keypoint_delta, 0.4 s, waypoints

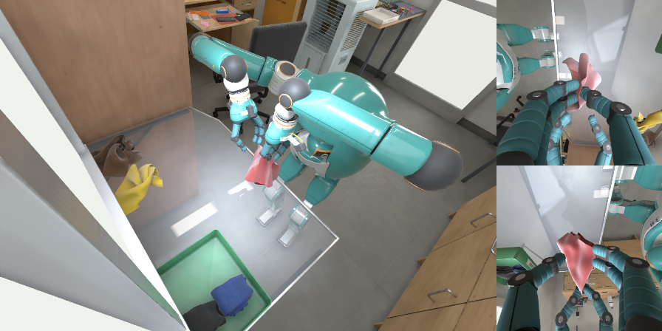R 75 561 540, 31 90 -31, 76 -4 65, 40, tips 0 -29 145, 12 28 147, -12 28 147. L 136 536 472, -2 100 9, -77 4 -63, 0, tips 0 8 146, 12 -8 146, -12 -7 147. Base. Camera 1574, 9 78 62, 99 -12 0

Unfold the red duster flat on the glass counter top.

R490482469513482471520484476t500500500i500500500m500500500 L509468446497499499497499499t500474485i500517492m500519490 B500500500
